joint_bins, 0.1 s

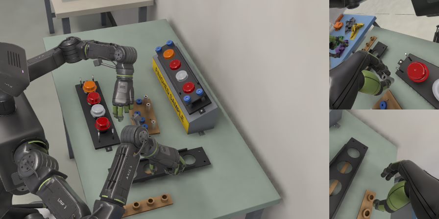R joints 123 83 -93 121 78 -94 54, 401 -393 136, -1 0 -100, 94 -34 -1, 57, tips 15 10 124, 24 83 125, 6 83 125, -10 40 66, -21 39 60. L joints 94 11 -70 80 120 -87 -50, 397 -71 117, 1 -2 -100, 57 82 -1, 6, tips 15 -36 124, 24 -57 125, 6 -58 125, -10 -43 56, -22 -42 51. Torso joints 300. Base. Camera -95 -1113 1261, 40 60 -70, 86 -51 5

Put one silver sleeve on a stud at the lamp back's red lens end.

128 128 128 128 128 128 128 154 128 128 128 128 128 128 128 128 128 128 128 128 128 128 128 128 124 129 125 131 120 118 0 128 128 128 128 128 128 128 128 128 128 128 128 128 128 128 128 128 128 128
